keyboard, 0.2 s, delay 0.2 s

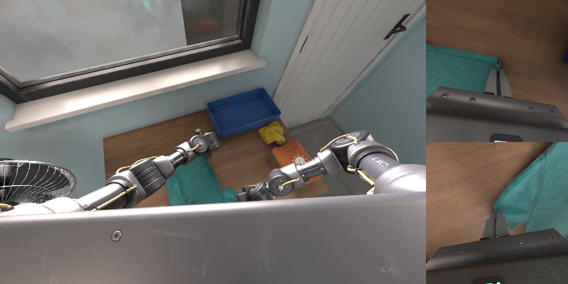R 132 838 159, -23 96 14, -92 -17 -34, 5. L -56 838 390, -21 95 22, 93 13 34, 5. Base. Camera 854, 0 88 48, 100 0 0

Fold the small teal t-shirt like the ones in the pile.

R> a1 f1 x5 L> x5
